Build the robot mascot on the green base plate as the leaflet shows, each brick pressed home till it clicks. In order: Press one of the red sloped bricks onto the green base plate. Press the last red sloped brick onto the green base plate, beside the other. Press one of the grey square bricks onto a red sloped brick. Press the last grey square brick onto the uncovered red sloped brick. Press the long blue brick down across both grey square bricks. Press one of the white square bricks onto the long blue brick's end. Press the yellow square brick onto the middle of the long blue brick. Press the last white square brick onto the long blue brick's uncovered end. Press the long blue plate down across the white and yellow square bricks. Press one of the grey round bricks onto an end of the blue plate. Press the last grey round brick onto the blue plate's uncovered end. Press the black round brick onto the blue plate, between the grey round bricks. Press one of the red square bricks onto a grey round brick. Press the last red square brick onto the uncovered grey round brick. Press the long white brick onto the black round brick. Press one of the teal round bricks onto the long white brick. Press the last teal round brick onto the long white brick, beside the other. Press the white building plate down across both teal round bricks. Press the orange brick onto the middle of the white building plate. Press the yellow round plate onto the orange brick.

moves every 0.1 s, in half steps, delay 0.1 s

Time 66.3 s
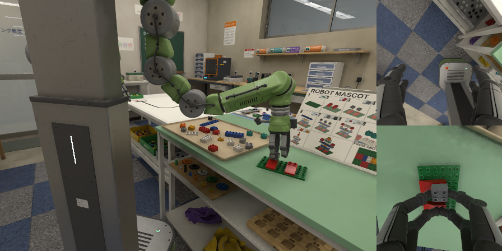C517 R585577417511599492558500582025t519481646i518522646m482504641r482494642e504534436 L393551547500600500596500473126t518574647i518426647m482426647r482574647e380515475

R495500503
R494500501
R493500497
R494500493
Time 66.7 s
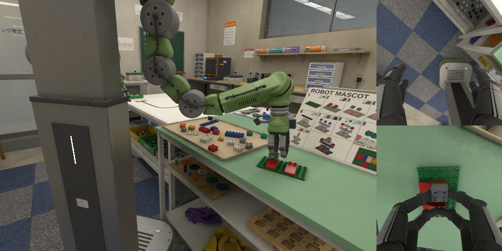C517 R584577418512599492558500582025t519481646i518522646m482504641r482494642e504534436 L393551547500600500596500473126t518574647i518426647m482426647r482574647e380515475

R499500494
R503500495
R506500499
R503500504
